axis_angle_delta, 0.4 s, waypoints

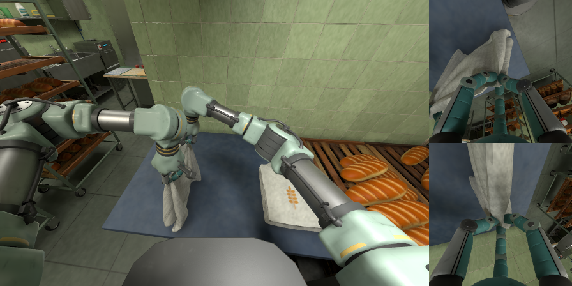R 597 135 316, 23 28 -93, 54 75 37, 4, tips 0 -10 146, 11 6 147, -6 4 148. L 394 156 316, 2 18 -98, -99 11 0, 4, tips 0 1 147, 11 -9 147, -12 -9 146. Base. Head 0 42. Camera 112 3 742, 74 0 -67, 0 -100 0

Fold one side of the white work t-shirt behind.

right position: -0.1 -0.8 -0.5; rotation: 0.23 -0.18 -0.96 0.9; gripper: 4.1; thumb: 0.0 3.0 -2.2; index: -3.6 -2.0 -3.3; middle: 3.9 -2.3 -4.0
left position: -0.1 -0.8 -0.5; rotation: -0.43 -0.14 -0.89 0.6; gripper: 4.1; thumb: 0.0 -3.1 -2.5; index: -3.7 2.3 -3.4; middle: 3.5 2.2 -3.2
base: 0.0 0.0 0.0
